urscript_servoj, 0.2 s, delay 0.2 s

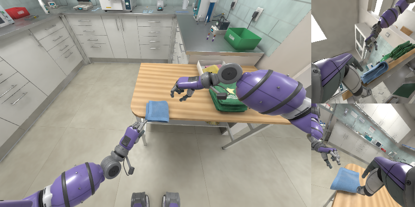R joints 77 54 -58 105 97 -50 -37, 495 -106 934, 9 24 -97, 32 91 26, 17, tips 15 25 125, 15 69 125, 7 44 74, -10 40 66. L joints 24 43 -58 101 -121 -42 147, 404 60 803, 75 -46 -47, -40 25 -88, 38, tips 15 -11 124, 15 -83 126, 6 -44 74, -10 -40 66. Torso joints 434. Base. Head 0 52. Camera 161 -1 1310, 62 0 -78, 0 -100 0
servoj([1.3408, 0.9464, -1.0069, 1.8294, 1.6965, -0.8641, -0.6416]) # right
rq_move(210) # right
set_thumb([0.015, 0.025, 0.125]) # right
set_index([0.015, 0.069, 0.125]) # right
set_middle([0.007, 0.044, 0.074]) # right
set_ring([-0.010, 0.040, 0.066]) # right
servoj([0.4194, 0.7449, -1.0036, 1.7692, -2.1133, -0.7249, 2.5612]) # left
rq_move(155) # left
set_thumb([0.015, -0.011, 0.124]) # left
set_index([0.015, -0.083, 0.126]) # left
set_middle([0.006, -0.044, 0.074]) # left
set_ring([-0.010, -0.040, 0.066]) # left
set_torso([0.434])
set_base([0.000, 0.000, 0.0000])
set_head([-0.0018, 0.9019])

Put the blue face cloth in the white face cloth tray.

servoj([1.3412, 0.9445, -1.0078, 1.8277, 1.6967, -0.8652, -0.6387]) # right
servoj([0.4303, 0.7351, -1.0029, 1.7612, -2.1089, -0.7155, 2.5629]) # left
rq_move(154) # left
set_thumb([0.016, -0.011, 0.124]) # left
set_index([0.015, -0.084, 0.126]) # left
set_middle([0.006, -0.043, 0.074]) # left
set_ring([-0.010, -0.040, 0.065]) # left
